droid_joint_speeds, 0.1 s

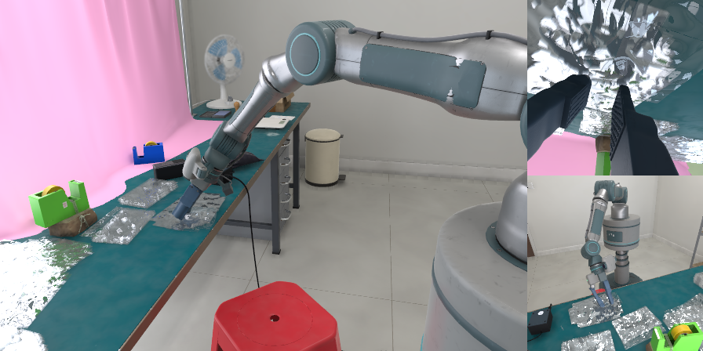R joints -12 78 55 53 32 -79, 803 265 703, 31 50 -81, -76 64 10, 27. Torso joints 157. Camera -177 550 1204, 81 -45 -37, -50 -87 -3

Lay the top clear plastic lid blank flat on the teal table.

[0.06, 0.10, -0.21, 0.01, 0.29, 0.14, 0.80, 0.000]
